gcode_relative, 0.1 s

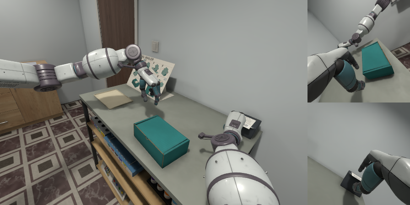R 1036 -245 95, 79 8 -60, 60 7 80, 29, tips 21 24 154, 22 92 155, 9 54 92. L 794 111 157, 2 -11 -99, -16 98 -11, 31, tips 21 -23 153, 21 -94 155, 9 -54 93. Base. Camera 346 -378 509, 61 63 -48, 74 -67 5

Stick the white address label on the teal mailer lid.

T1 G91 G1 X-0.8 Y-5.4 Z-0.9 A0.3 B-0.8 C-1.7 S28.8
T2 G91 G1 X0.0 Y0.0 Z0.0 A0.0 B0.0 C0.0 S31.2
